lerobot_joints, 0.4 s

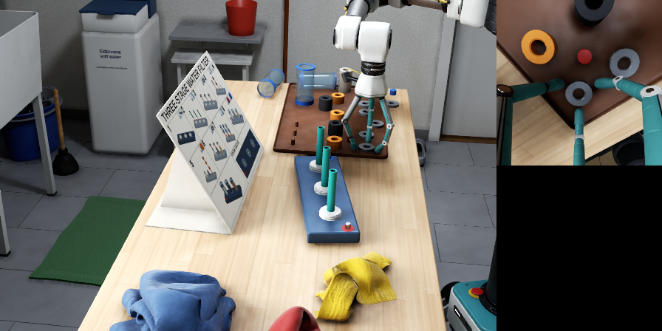R joints 99 56 -100 120 -92 83 59, 412 -173 836, -1 0 -100, -99 -11 1, 53, tips 0 -33 199, 29 17 200, -28 16 199. Torso joints 280. Base. Camera 1021 1439 1642, -16 -88 -46, -98 18 0
{"j1.pos": 98.5, "j2.pos": 55.5, "j3.pos": -100.0, "j4.pos": 120.4, "j5.pos": -92.4, "j6.pos": 83.1, "j7.pos": 58.8, "grip.pos": 30, "thumb_x.pos": 0.0, "thumb_y.pos": -32.7, "thumb_z.pos": 199.5, "index_x.pos": 28.8, "index_y.pos": 16.8, "index_z.pos": 199.7, "middle_x.pos": -28.3, "middle_y.pos": 16.3, "middle_z.pos": 199.4, "t1.pos": 280.3, "forward.pos": 0.0, "left.pos": 0.0, "turn_left.pos": 0.0}

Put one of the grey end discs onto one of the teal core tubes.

{"j1.pos": 98.4, "j2.pos": 55.5, "j3.pos": -100.1, "j4.pos": 120.4, "j5.pos": -92.6, "j6.pos": 82.9, "j7.pos": 58.8, "grip.pos": 24, "thumb_x.pos": 0.0, "thumb_y.pos": -27.6, "thumb_z.pos": 199.5, "index_x.pos": 23.9, "index_y.pos": 13.8, "index_z.pos": 199.6, "middle_x.pos": -24.2, "middle_y.pos": 14.4, "middle_z.pos": 199.4, "t1.pos": 280.2, "forward.pos": -0.1, "left.pos": -0.1, "turn_left.pos": 0.0}
